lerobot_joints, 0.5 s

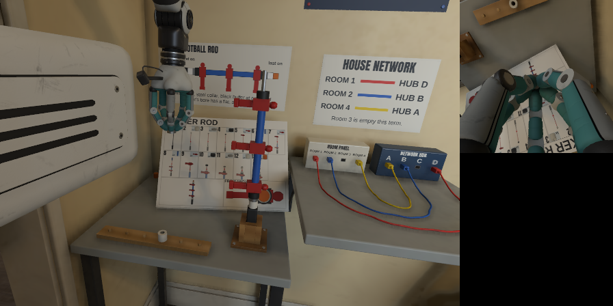R joints -10 36 102 4 43 -18, 591 106 278, -1 4 -100, 91 42 1, 9, tips 0 -11 145, 13 -5 146, 7 10 145, -9 10 145, -13 -5 145. Torso joints 813. Base. Camera 15 -215 422, 92 25 -31, 28 -96 5
{"j1.pos": -10.0, "j2.pos": 36.0, "j3.pos": 101.6, "j4.pos": 3.8, "j5.pos": 42.7, "j6.pos": -17.9, "grip.pos": 5, "thumb_x.pos": 0.0, "thumb_y.pos": -11.3, "thumb_z.pos": 145.2, "index_x.pos": 12.5, "index_y.pos": -4.7, "index_z.pos": 145.6, "middle_x.pos": 7.4, "middle_y.pos": 9.6, "middle_z.pos": 145.4, "ring_x.pos": -8.9, "ring_y.pos": 10.2, "ring_z.pos": 145.3, "little_x.pos": -13.4, "little_y.pos": -4.6, "little_z.pos": 145.3, "t1.pos": 812.9, "forward.pos": 0.0, "left.pos": 0.0, "turn_left.pos": 0.0}

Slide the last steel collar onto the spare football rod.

{"j1.pos": -0.6, "j2.pos": 26.4, "j3.pos": 101.9, "j4.pos": 2.8, "j5.pos": 52.7, "j6.pos": -26.2, "grip.pos": 0, "thumb_x.pos": 0.0, "thumb_y.pos": 4.9, "thumb_z.pos": 134.6, "index_x.pos": -11.6, "index_y.pos": 3.4, "index_z.pos": 128.1, "middle_x.pos": -7.7, "middle_y.pos": -10.5, "middle_z.pos": 127.2, "ring_x.pos": 7.1, "ring_y.pos": -9.6, "ring_z.pos": 127.9, "little_x.pos": 9.6, "little_y.pos": 3.5, "little_z.pos": 128.8, "t1.pos": 812.9, "forward.pos": -0.1, "left.pos": 0.0, "turn_left.pos": 0.0}
